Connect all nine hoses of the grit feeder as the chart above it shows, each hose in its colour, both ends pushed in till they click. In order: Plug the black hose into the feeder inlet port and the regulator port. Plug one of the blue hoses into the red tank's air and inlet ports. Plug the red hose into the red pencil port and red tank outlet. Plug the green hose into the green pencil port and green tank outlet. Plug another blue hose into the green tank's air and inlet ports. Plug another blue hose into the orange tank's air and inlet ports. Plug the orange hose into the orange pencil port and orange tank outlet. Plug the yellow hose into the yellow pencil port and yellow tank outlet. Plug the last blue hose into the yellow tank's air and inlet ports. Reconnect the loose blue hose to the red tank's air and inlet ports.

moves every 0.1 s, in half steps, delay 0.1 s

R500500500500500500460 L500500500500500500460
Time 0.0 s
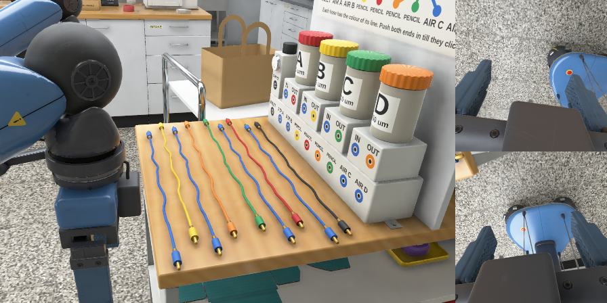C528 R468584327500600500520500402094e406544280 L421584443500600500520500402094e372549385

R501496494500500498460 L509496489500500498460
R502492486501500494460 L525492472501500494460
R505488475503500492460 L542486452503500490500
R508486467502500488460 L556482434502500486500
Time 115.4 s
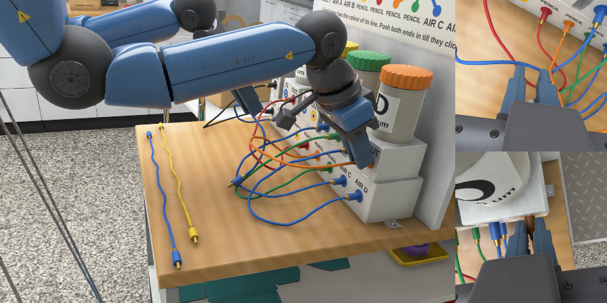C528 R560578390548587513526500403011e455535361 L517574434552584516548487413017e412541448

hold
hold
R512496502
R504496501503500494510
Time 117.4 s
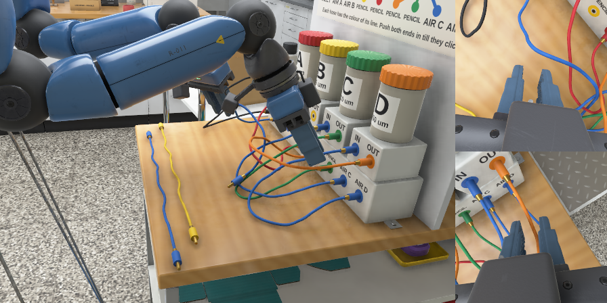C528 R539575386553585493486500401021e436542359 L502579447539585535576491436021e404543450

R446520487500534502500 L454514534502470502500
R446520489500534500500 L454512534501470504500
R446520489500536500500 L454514534501470504500
R444520487498536500500 L456514534502470502500
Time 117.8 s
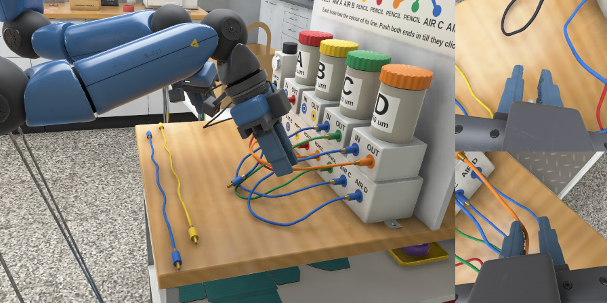C528 R526580383548585478457501410021e429543357 L491583456527586544590493458021e399543452

R444520487498536502500 L454514534503470504500
R442520486500536502500 L454512533503470504500
R442518488500534500500 L454512533502470502500
R442518490500534500500 L452514533502470502500
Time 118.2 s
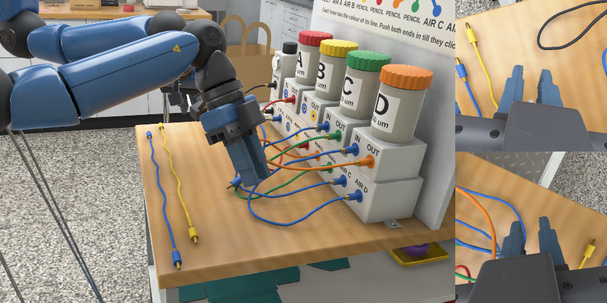C528 R513584380540585465434500425021e425543356 L481586464514585550598495480021e396544453

R444520489500536502500 L454514533501470504500
R446520489500536502500 L456514532501470504500
R446522489500536502500 L456516532503470504500
R446522489500536500500 L458520530503470504500
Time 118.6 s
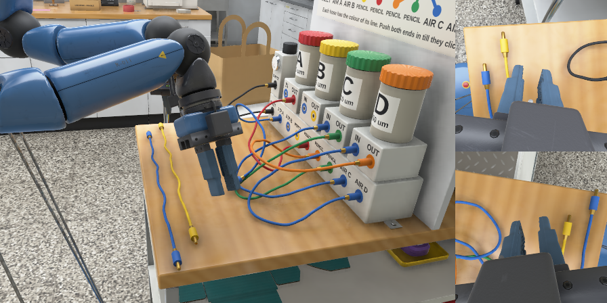C528 R501588377529585456416500446021e422544354 L471589471500585553600498503021e392544454

R450526491500534500500 L461522527500472502500
R456528492500532502500 L467524525500474502500
R469524492500524502500 L476520517500480502500
R481518495500516500500 L485514512500488502500
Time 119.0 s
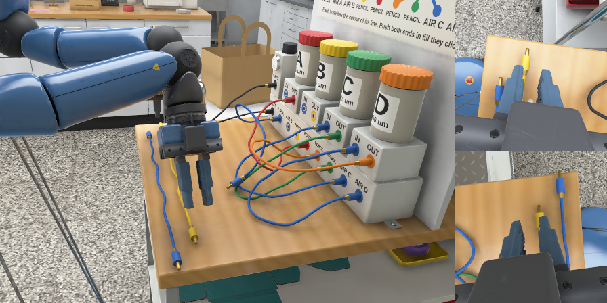C528 R491594375517585450405500469021e420544353 L463595477488585552597499524021e390544455

R490510497500508500500
L498502500500498500500
R500500500
hold
R500502500 L498502502
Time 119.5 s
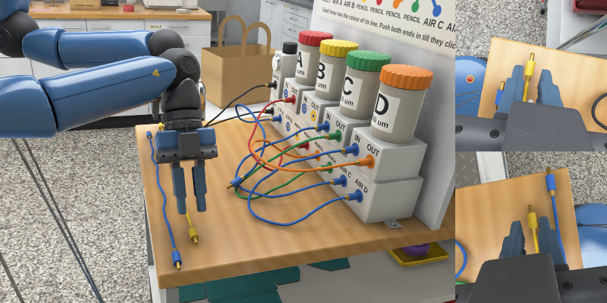C528 R489596375514585449404500473021e420544353 L461596478485585551596500528021e390544455

R501520494500502500500 L497520508500502500500
R505536489 L498538512500504500500
R503536494 L499536508
R502526498 L498526502
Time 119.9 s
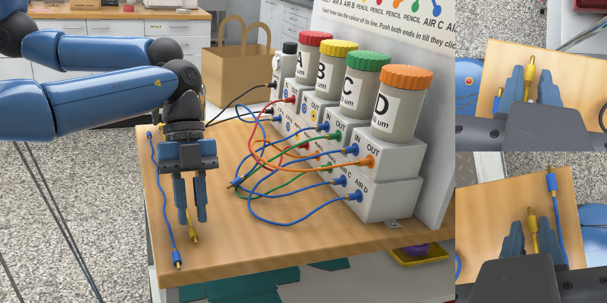C528 R489601373514585449403500474021e420544353 L461601480486585552597500526021e390544455

R500516500 L500518500
R500510500 L500510498
hold
hold
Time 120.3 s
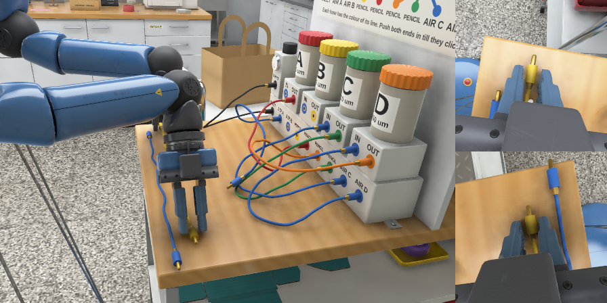C528 R489605373514585449403500474021e420544353 L461605480486585552597500526021e390544455

R500502500500500500479 L500502500498500500479
hold
hold
hold
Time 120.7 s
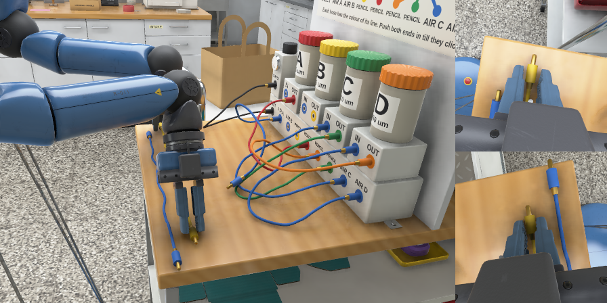C528 R489605373514585449403500474012e420544353 L461605479486585551597500526014e390544455

hold
hold
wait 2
R500490502500494500500 L499484496500508500500
R499476504502488500500 L501462492500518500500
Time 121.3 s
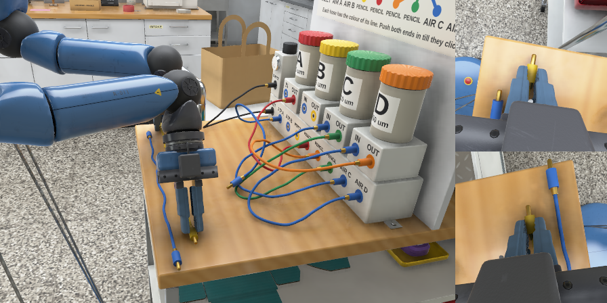C528 R489605373514585449403500474011e420544353 L461605479486585551597500526011e390544455

R495462507502482498500 L504440487502526498500
R493450509500476498500 L506426485502532498500
R498444512500472498500 L512422484500536498500
R502444516502470498500 L520424485500536500500
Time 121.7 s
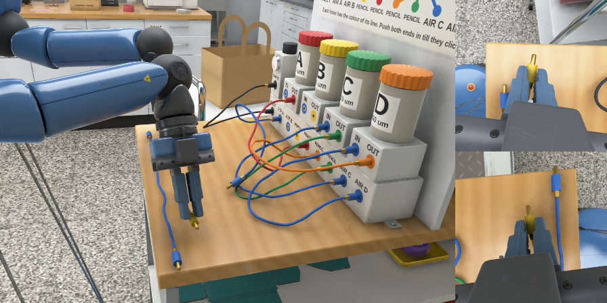C528 R489597375521585452408501461011e416544350 L462593477497585553600499507011e384544455

R506442515502470498500 L534434483500536500500
R510444517502470498500 L546448480500536498500
R513450520500470498500 L560464478500536498500
R515456524500470498500 L569476474500538498500
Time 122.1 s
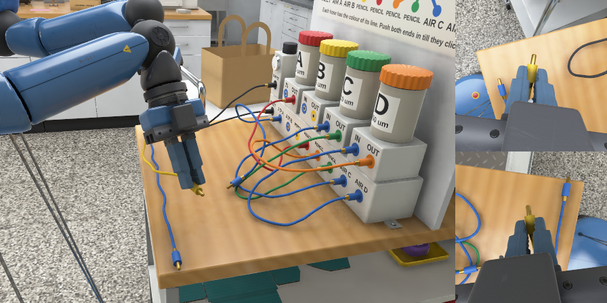C528 R490584379533585460419504441011e413544347 L468578473513585551598498479011e384544456

R522464529502472498500 L575486472500538498500
R527472535504472497500 L577492471500538498500
R532478540504470497500 L579492471498538498500
R536484544502470498500 L579492471498536498500
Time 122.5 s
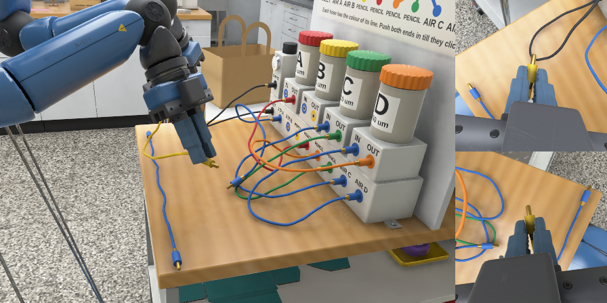C528 R494576385543585469435505424011e414544348 L485574467528585545588497452011e392544454

R538488545502470498500 L579492471498536498500
R536490545502470500500 L577492469500538498500
R536488545504470499500 L577490469500538498500
R536488544504470497500 L577492469498536498500
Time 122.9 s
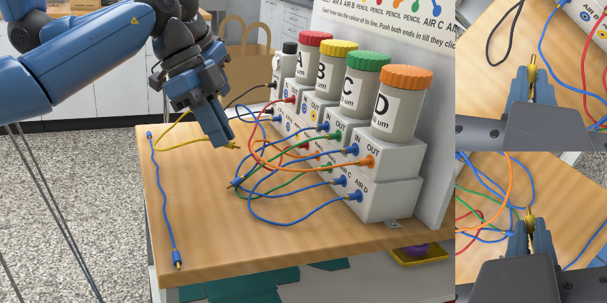C528 R501573394549585479451507413011e418544352 L500573461538585536573496432011e403543452

R538490543504470497500 L577492469498536498500
R540492543504470499500 L575492474498538498500
R542496541502470500500 L573496486498536498500
R542498541502470500500 L568504499498532498500
